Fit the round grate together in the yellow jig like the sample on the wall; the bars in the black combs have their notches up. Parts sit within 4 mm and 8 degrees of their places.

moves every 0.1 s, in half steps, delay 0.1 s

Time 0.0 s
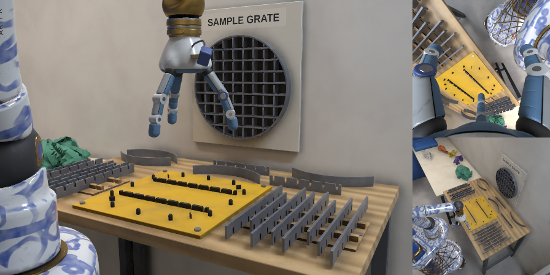C510 R491525431500600500401500511142t500418647i571541647m429541647e438453370

hold
B501501495
B504504484
B508507468
B512510453
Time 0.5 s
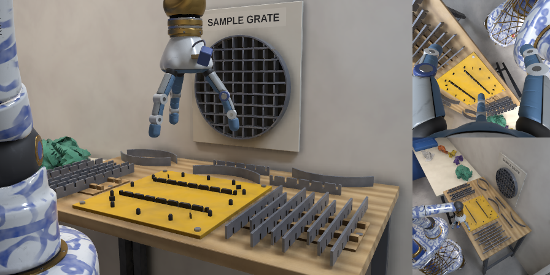C510 R492525430500600500401500515142t500418647i571541647m429541647e437453370

B515512441
B517514433
B518515429
B519515429
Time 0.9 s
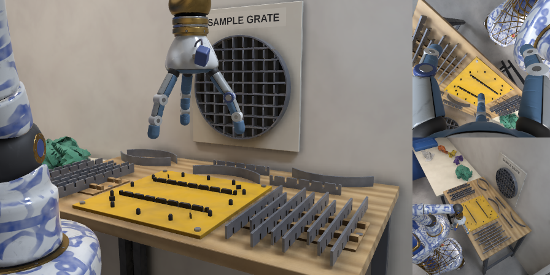C510 R495525424500600500405500532142t500418647i571541647m429541647e431453375

B517514435
B515513442
B512510455
B508507469
